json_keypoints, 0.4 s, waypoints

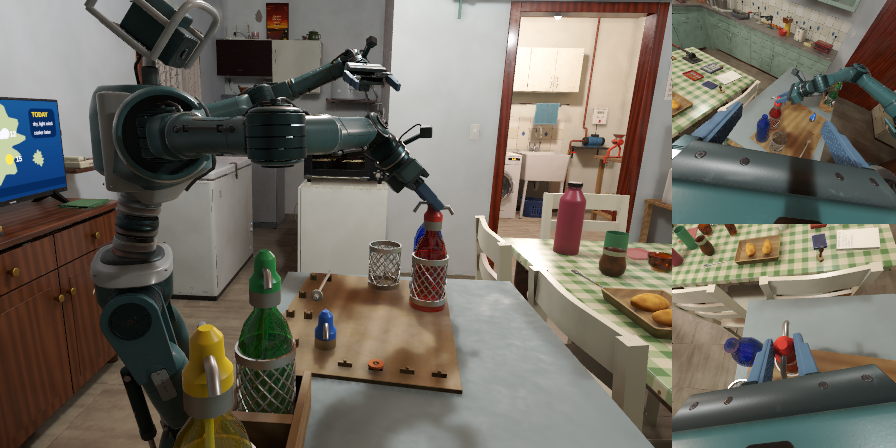R 580 -347 241, 69 -14 -71, -20 -98 0, 27. L 595 -9 500, -4 -93 -37, -100 4 0, 110. Base. Camera 37 -1167 421, 35 91 -23, 93 -36 2
{"right": {"points": [497.4, -329.6, 326.7, 584.8, -323.9, 241.3, 575.3, -369.8, 241.4]}, "left": {"points": [599.7, 102.5, 544.7, 530.5, -6.5, 500.4, 660.4, -11.3, 500.1]}, "base": [0.0, 0.0, 0.000]}

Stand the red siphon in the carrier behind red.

{"right": {"points": [497.4, -329.0, 335.3, 583.6, -328.3, 249.9, 576.5, -363.2, 249.9]}, "left": {"points": [599.9, 102.5, 544.6, 530.7, -6.4, 500.2, 660.6, -11.2, 499.9]}}
